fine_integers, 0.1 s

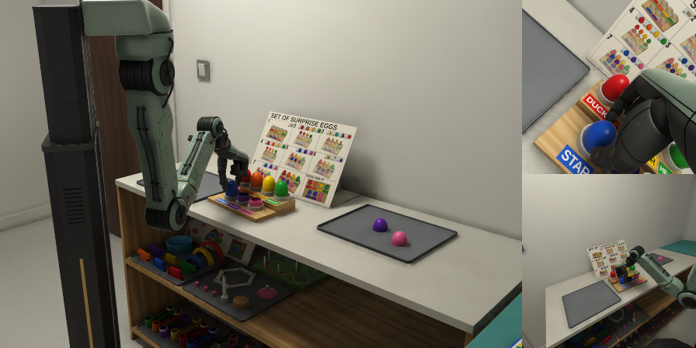R 355 361 833, 0 0 -100, 77 63 0, 28, tips 20 23 149, 20 86 150, 8 54 77, -14 51 68. Camera 45 -1455 1468, 21 93 -31, 97 -23 -1
35540,36066,83321,-13454,-28388,23,2824,1980,2272,14871,2020,8642,15010,835,5370,7671,-1351,5122,6827

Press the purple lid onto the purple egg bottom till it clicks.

35541,36073,83611,-13437,-28381,5,3929,1953,1570,14868,2020,9542,15010,834,5307,8283,-1351,4822,7627
